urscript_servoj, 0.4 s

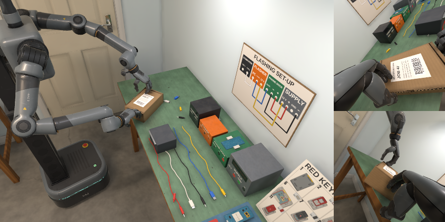R joints -35 38 13 116 90 -36 -58, 404 -387 43, 38 19 -91, 82 39 42, 51, tips 16 13 123, 27 81 125, 6 80 124, -16 81 121. L joints 91 -2 -109 40 -75 36 -159, 557 -230 92, -11 7 -99, -76 63 13, 40, tips 17 -19 123, 26 -75 124, 6 -75 124, -15 -75 121. Torso joints 724. Base. Camera 73 -1282 990, 39 62 -68, 84 -54 0
servoj([-0.6193, 0.6557, 0.2288, 2.0216, 1.5738, -0.6273, -1.0050]) # right
rq_move(120) # right
set_thumb([0.016, 0.013, 0.123]) # right
set_index([0.027, 0.081, 0.125]) # right
set_middle([0.006, 0.080, 0.124]) # right
set_ring([-0.016, 0.081, 0.121]) # right
servoj([1.5811, -0.0329, -1.9014, 0.6905, -1.3005, 0.6242, -2.7750]) # left
rq_move(150) # left
set_thumb([0.017, -0.019, 0.123]) # left
set_index([0.026, -0.075, 0.124]) # left
set_middle([0.006, -0.075, 0.124]) # left
set_ring([-0.015, -0.075, 0.121]) # left
set_torso([0.724])
set_base([0.000, 0.000, 0.0000])

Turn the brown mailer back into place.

servoj([-0.5551, 0.6796, 0.2033, 1.9870, 1.5965, -0.6718, -1.0311]) # right
rq_move(116) # right
set_thumb([0.016, 0.013, 0.124]) # right
set_index([0.026, 0.080, 0.125]) # right
set_middle([0.006, 0.082, 0.124]) # right
set_ring([-0.016, 0.080, 0.121]) # right
servoj([1.6152, 0.0298, -1.9449, 0.7974, -1.3414, 0.6020, -2.6419]) # left
rq_move(149) # left
set_index([0.026, -0.075, 0.125]) # left
set_middle([0.006, -0.076, 0.124]) # left
set_ring([-0.015, -0.075, 0.120]) # left
